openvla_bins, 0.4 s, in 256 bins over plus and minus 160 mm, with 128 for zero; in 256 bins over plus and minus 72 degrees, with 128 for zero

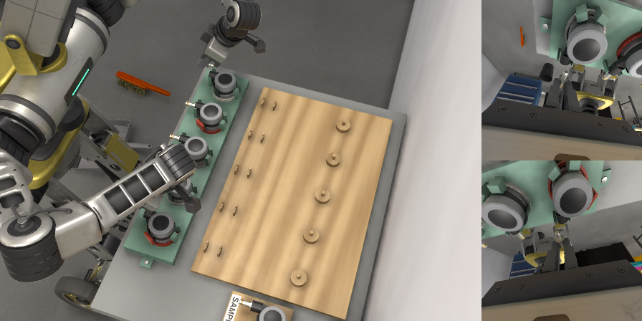R -215 75 1214, -47 33 82, -32 81 -50, 10. L -90 -246 1416, -47 33 82, -32 81 -50, 10. Base. Camera 1174, 0 -53 -85

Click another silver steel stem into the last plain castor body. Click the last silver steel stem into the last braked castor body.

110 145 153 128 128 128 0 114 137 156 128 128 128 0 128 128 128
